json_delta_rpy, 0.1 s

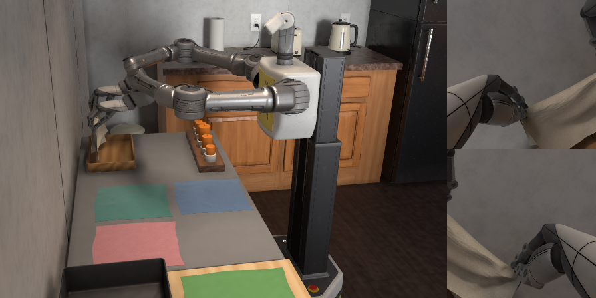R 799 -238 162, 44 0 -90, 90 0 44, 0, tips 19 51 131, 27 55 136, 5 56 133, -11 51 132. L 788 -41 165, 43 0 -90, -90 0 -43, 0, tips 21 -62 131, 26 -75 136, 6 -68 132, -11 -69 131. Base. Camera 728 1896 853, -21 -90 -38, -98 21 3

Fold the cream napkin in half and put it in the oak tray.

{}
